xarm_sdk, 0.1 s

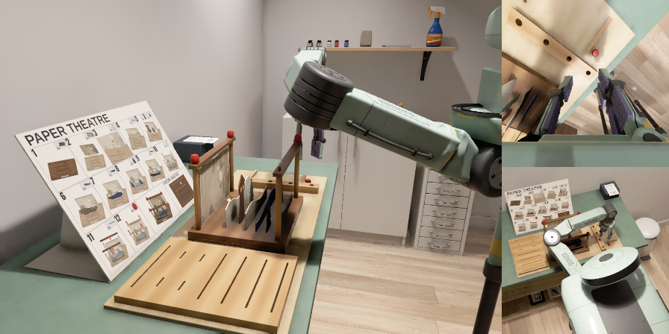R 588 -219 943, 0 0 -100, -80 -60 0, 43. Base. Camera 466 799 1229, 26 -92 -31, -96 -27 0
arm.set_servo_cartesian([587.9, -219.2, 943.4, -179.9, 0.3, -52.8])
arm.set_gripper_position(303)
base.move(0.0, 0.0, 0.0)

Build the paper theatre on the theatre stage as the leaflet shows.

arm.set_servo_cartesian([585.9, -234.3, 926.3, -179.9, 0.3, -42.8])
base.move(0.1, 0.0, 0.0)
